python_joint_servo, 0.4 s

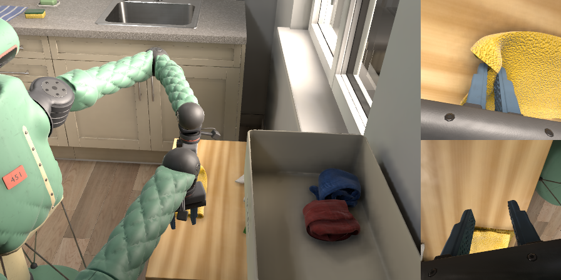R joints 93 33 -86 120 -82 86 143, 606 21 113, -4 13 -99, -83 -56 -4, 44. L joints 62 78 -63 138 86 -90 75, 511 346 17, 2 -7 -100, 28 -96 7, 11. Torso joints 464. Camera 897 -751 933, -23 79 -56, 96 29 3
right.servo_j([1.629, 0.572, -1.493, 2.087, -1.438, 1.509, 2.495])
right.gripper.move(0.044)
left.servo_j([1.074, 1.355, -1.096, 2.403, 1.506, -1.568, 1.306])
left.gripper.move(0.011)
torso.move(0.464)

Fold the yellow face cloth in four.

right.servo_j([1.629, 0.572, -1.492, 2.087, -1.437, 1.510, 2.495])
left.servo_j([1.070, 1.352, -1.099, 2.403, 1.500, -1.565, 1.309])
left.gripper.move(0.005)
